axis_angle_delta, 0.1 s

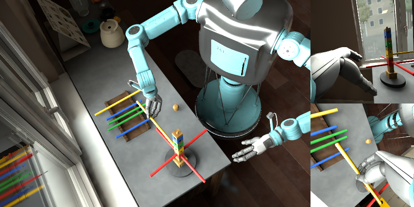R 601 -155 886, 67 11 -73, -74 22 -64, 7, tips 16 36 124, 24 58 125, 7 57 126. L 527 268 895, 40 -64 -65, -87 -4 -49, 96, tips 15 12 123, 21 -106 124, 4 -106 125. Base. Camera 1021 340 2094, -35 -37 -86, -58 80 -11

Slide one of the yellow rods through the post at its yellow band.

right position: 0.1 0.0 0.0; rotation: -0.35 0.30 0.88 0.6; gripper: 0.0; thumb: 0.1 1.3 -0.4; index: -0.1 -0.5 -0.2; middle: -0.1 -0.8 -0.3
left position: 0.0 0.0 0.0; thumb: 0.0 0.0 0.0; index: 0.0 0.0 0.0; middle: 0.0 0.0 0.0
base: 0.0 0.0 0.0
